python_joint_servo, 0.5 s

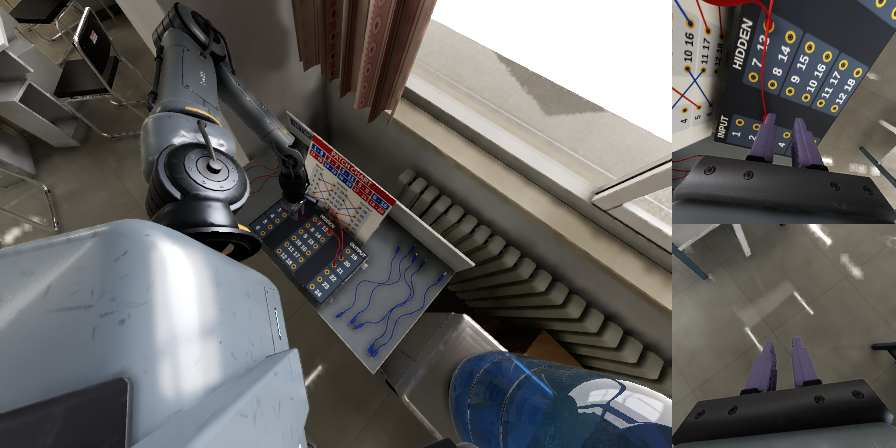R joints -2 3 -116 73 -35 -48 145, -278 33 820, -51 5 -86, -1 100 7, 24. L joints 47 94 -107 124 -39 -22 -121, 128 426 969, -11 -6 -99, -75 -65 12, 24. Torso joints 638. Base. Head 74 69. Camera 175 54 1745, 10 35 -93, 96 -27 0
right.servo_j([-0.031, 0.060, -2.027, 1.271, -0.617, -0.831, 2.529])
right.gripper.move(0.024)
left.servo_j([0.813, 1.639, -1.867, 2.169, -0.689, -0.380, -2.116])
left.gripper.move(0.024)
torso.move(0.638)
base.move(0.000, 0.000, 0.000)
head.move(1.293, 1.199)

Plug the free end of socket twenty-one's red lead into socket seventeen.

right.servo_j([-0.032, 0.059, -2.027, 1.269, -0.617, -0.831, 2.529])
left.servo_j([0.762, 1.474, -1.851, 1.997, -1.006, -0.646, -1.927])
